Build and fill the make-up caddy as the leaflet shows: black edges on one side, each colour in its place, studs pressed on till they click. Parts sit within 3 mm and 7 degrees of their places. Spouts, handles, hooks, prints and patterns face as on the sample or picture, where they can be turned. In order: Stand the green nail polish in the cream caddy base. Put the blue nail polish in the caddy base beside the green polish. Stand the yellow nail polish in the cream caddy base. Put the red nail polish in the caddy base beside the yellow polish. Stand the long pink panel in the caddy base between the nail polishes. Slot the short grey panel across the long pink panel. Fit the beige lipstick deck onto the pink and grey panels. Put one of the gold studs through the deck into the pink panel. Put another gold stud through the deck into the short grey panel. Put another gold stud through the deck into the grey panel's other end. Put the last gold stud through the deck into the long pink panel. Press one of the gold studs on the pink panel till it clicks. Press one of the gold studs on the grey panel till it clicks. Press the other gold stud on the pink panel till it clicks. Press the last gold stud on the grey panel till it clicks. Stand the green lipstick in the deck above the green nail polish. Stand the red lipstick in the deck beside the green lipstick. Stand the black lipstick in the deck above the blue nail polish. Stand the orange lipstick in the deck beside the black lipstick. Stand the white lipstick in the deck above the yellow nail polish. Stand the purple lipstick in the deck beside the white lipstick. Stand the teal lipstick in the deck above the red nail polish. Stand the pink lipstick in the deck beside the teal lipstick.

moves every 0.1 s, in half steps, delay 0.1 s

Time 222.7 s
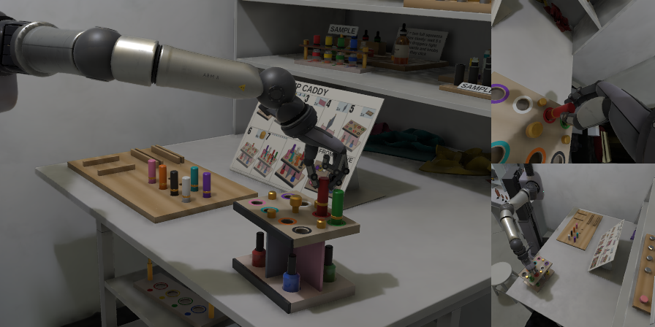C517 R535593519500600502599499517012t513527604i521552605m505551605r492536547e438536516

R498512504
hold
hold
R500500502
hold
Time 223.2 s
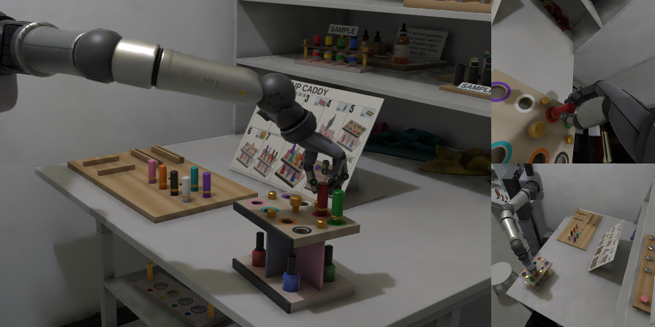C517 R535594519501600502599499517012t513527604i521552605m505551605r492536547e439537516

hold
Rt501514496m500495498
Rt501507498i499496499m500497499
R498498502t500499500i500501500m500501500
Rt500498500i500502500m500502500
Rt500498500i500503500m500503500
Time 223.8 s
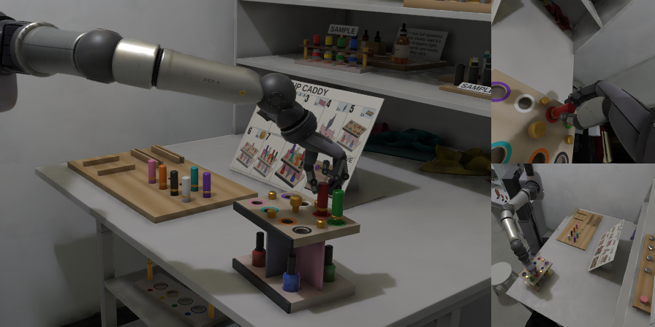C517 R535594519501600502599499517014t513526604i521552606m505551605r492536547e439537516

Rt500497500i500504500m500504500
Rt500494500i500506500m500506500r500499502
Rt500495500r500498505
Rt500497500i499503500r500498506
Rr500498506
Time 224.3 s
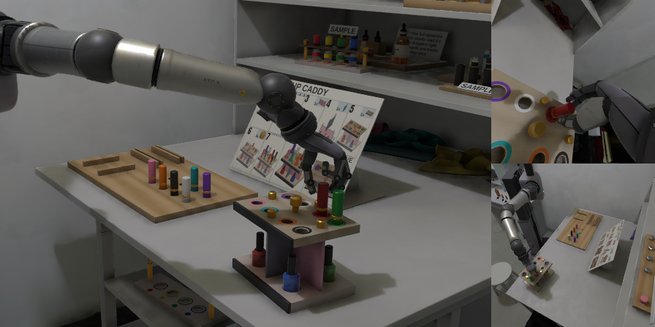C517 R535594519500600502599499517027t513519604i521560606m505559605r492535551e439537516

R498488504r500499504
R498470504m501501500r500500503
R491456511500498500500t500498500i500502500m501503500
R480452527500492500500
R462458552500482500500
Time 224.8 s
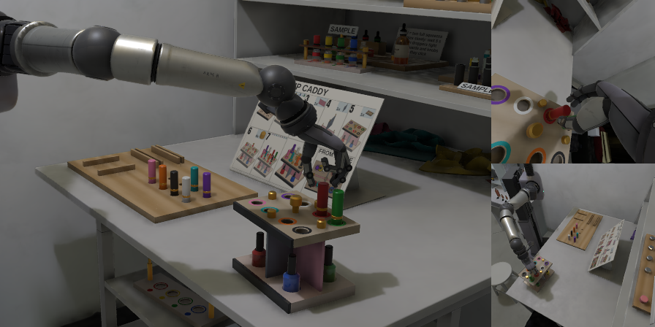C517 R534589521500600502598499518030t513518604i520561606m506561605r492534555e437535515

R442470580500472500500
R425484601500464500500
R414494614500458500500
R410500620500456500500
R410506622500456500500
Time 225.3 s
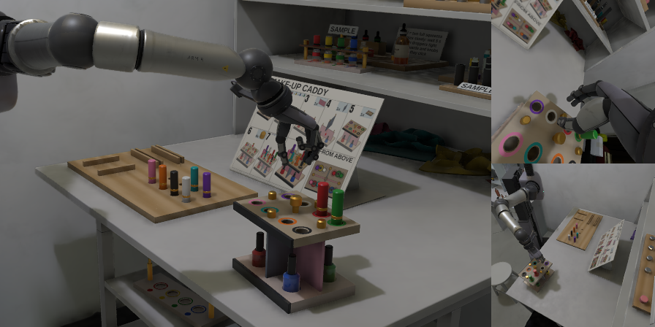C517 R520586539500600501591499541032t513517604i520562606m506562605r492534555e428529510

R410510622500456500500e477500486
R410514622500456500500
R412516622500456500500
R412520622500456502500
R412524620500458502500
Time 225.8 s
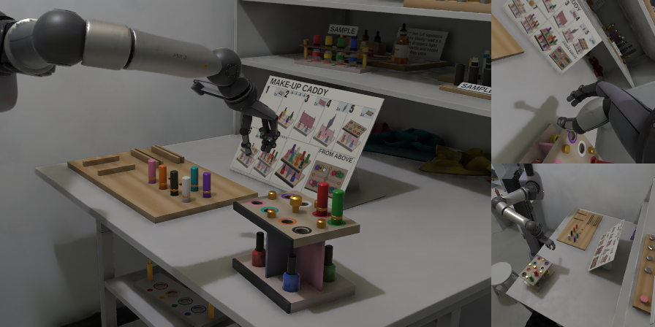C517 R502589564500600501575499566032t513517604i520562606m506562605r492534555e425529508

R412526620500458502500
R412530620500458500500
R412532618500458500500
R412536618500458500500
R414538616500458500500
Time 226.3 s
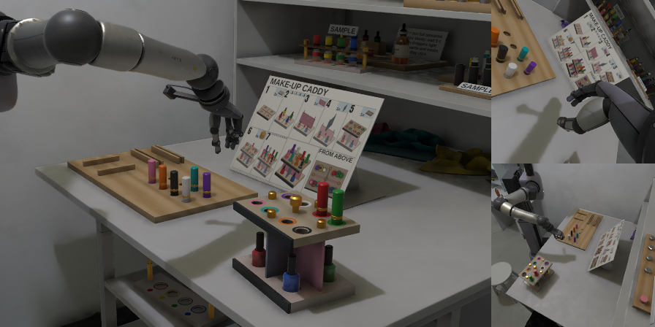C517 R485595588500600500552500585032t513517604i520562606m506562605r492534555e430529511

R414542616500458500500
R414544616500458500500
R414546614500458500500
R414548614500460500500
R418552611500460500500
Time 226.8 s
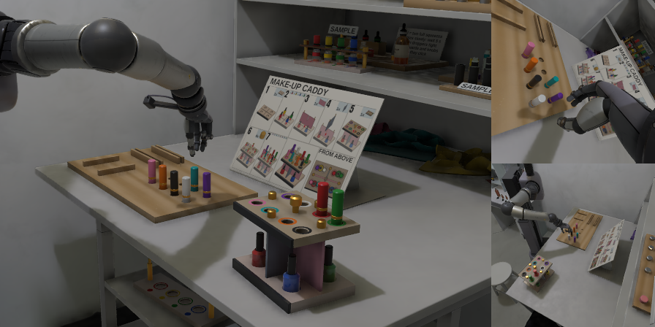C517 R470603608500600500528500596032t513517604i520562606m506562605r492534555e441533519

R421558605500462500500
R436558584500470500500
R456554557502480500500
R476542530
R487526513
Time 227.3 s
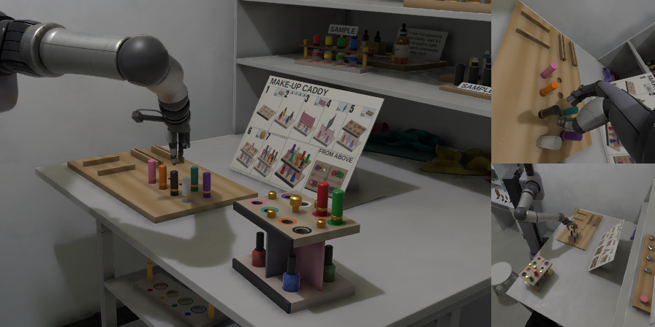C517 R457616626500600500506500600032t513517604i520562606m506562605r492534555e454542535

R494512506500498500500
R498504502
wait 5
R498500500
hold
hold
hold
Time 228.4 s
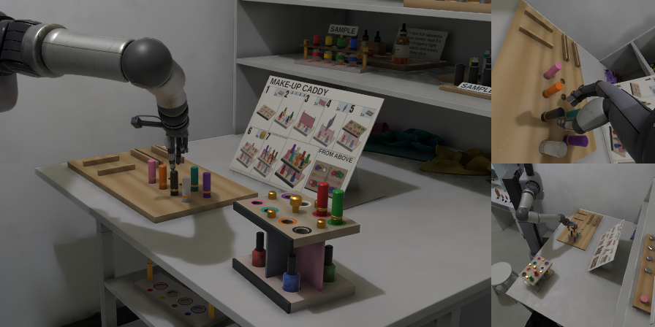C517 R456617627500600500505500600032t513517604i520562606m506562605r492534555e454542536

R498514498
R498528498t500501500i500499500
R498538498t500505499i500497499m500498499
R498538500t500504500i500496500m500497500
R498528500t500504500i500495500m500496500
R498516500t500503501m500496501
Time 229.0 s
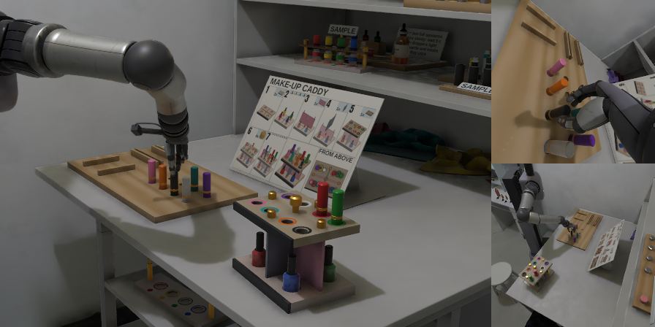C517 R456623626500600500505500600026t513521604i520559605m506560605r492534555e455544538

R498508502t500503500i500495500m500496500
Rt500504500i500495500m500496500
Rt500505500i500495500m500495500
Ri500495500m500495500
Rt500499500i500499500m500495500
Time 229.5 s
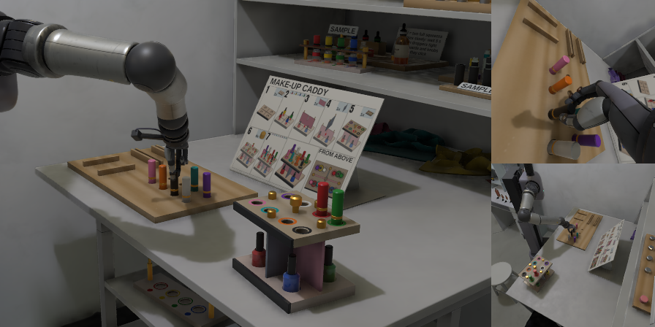C517 R456625626500600500505500600015t513525605i520553606m506554605r492534555e455544539

Rt500503499i500498499m500499499
Rt501509497i499496498m499498498r500500499
Rt501516495i499494498m499496498r500500497
R498488500t501516495i499493498m499494498
R498468500
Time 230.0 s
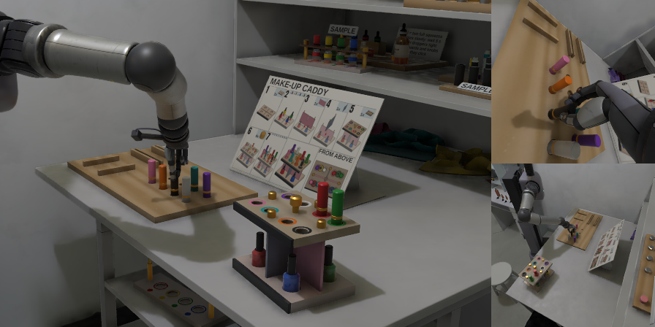C517 R456625626500600500505500600013t513527604i520552605m505553605r492534554e455544538

R502436496t502513496i499492497r500500498
R507406488500504500500r500500498
R516388471500510500500r500500498
R530388448500518500500e451456427
R543402425500526500500i498493498r500500498
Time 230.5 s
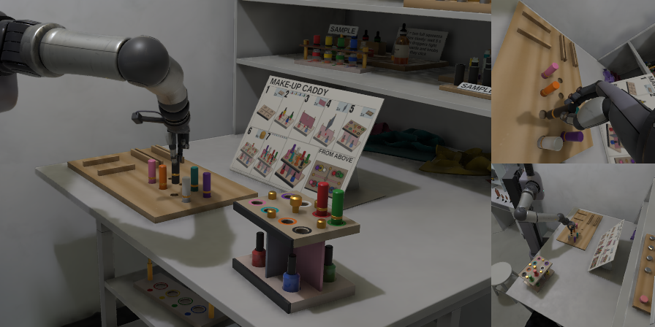C517 R458610624500600500509500600012t513527604i521551605m505552605r492534551e450539529

R556422406500532500500
R563438396500536500500
R568448390500538500500t501513496r500501498
R568452386500540500500
R570456384498540500500
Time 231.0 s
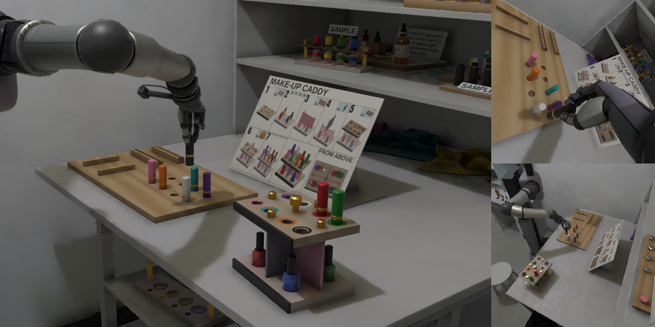C517 R470595604500600501531500595012t513527604i520552605m505552605r492535548e435532514

R570458382500542500500
R568462382500542500500r500501499
R568464380500542500500
R568466380498542500500
R568470380498542500500
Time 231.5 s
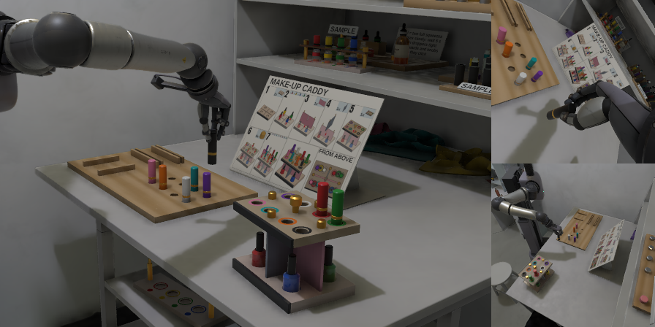C517 R484587580500600501557499582012t513527604i520551605m505552605r492536547e422529506

R568472380498544500500
R566474378500544500500
R564476378500544500500
R564478376500544500500
R564482376498544500500
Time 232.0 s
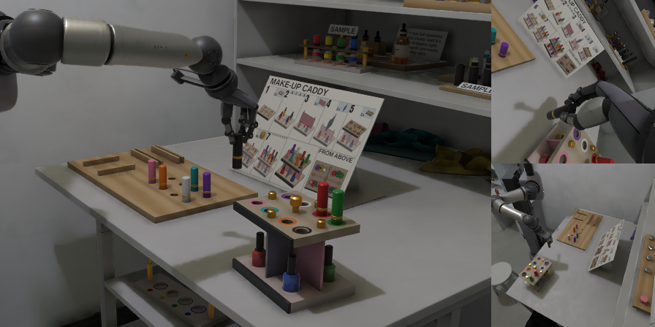C517 R498582555500600501579500561012t513527604i520551605m505552605r492536547e416528504

R565484374498544500500
R565488374498544500500
R563490374498546500500
R561494374498546500500
R561498374498546498500
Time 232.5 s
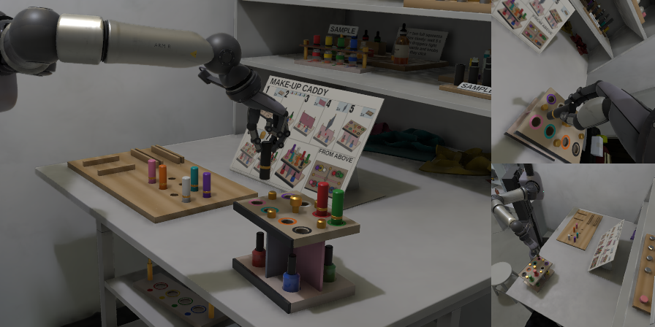C517 R511579529499600501594500533012t513527604i520551605m505552605r492536547e418528505

R559502374498546498500
R554514383498542498500
R547532399500536500500
R535546424500528500500
R523552455
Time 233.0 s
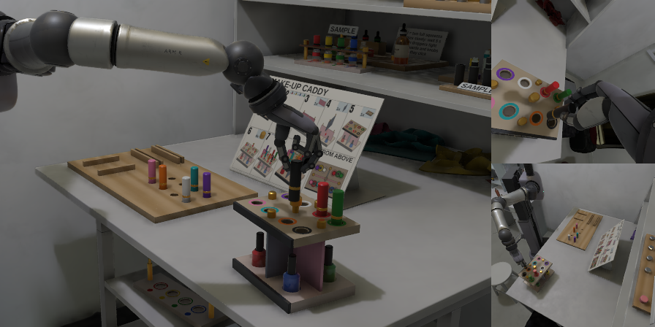C517 R523582505500600501600500505012t513527604i520551605m505552605r492536547e427531508

R511544479
R502528494498504498500t500513496i499492497
hold
hold
hold
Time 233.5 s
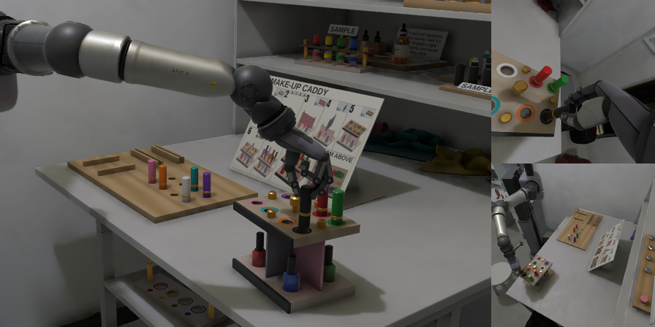C517 R525590500500600501600500499012t512527604i520551605m505552605r492536547e428533509

hold
hold
R500498504
R500498506
hold
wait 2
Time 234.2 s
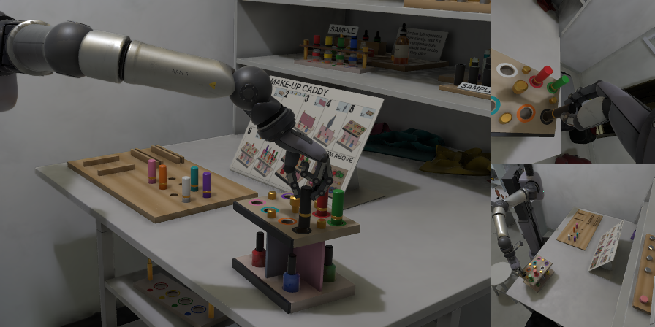C517 R525590500500600500600500499012t511527604i520551605m505552605r492536547e429533509

hold
R498500504498500500500t502513496i498493498m500493497
R494504506
R491506507496500498500
R492510505496500498500
R494512506
R498512504
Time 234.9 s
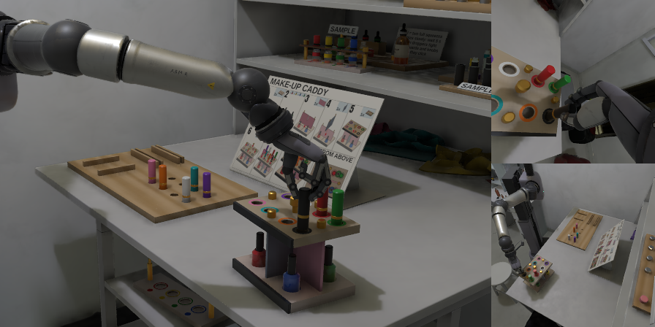C517 R524591501501600499600499499012t512527604i519551605m505552605r492536547e427533509

R498512504
R500514504
R498512502
R500508502
hold
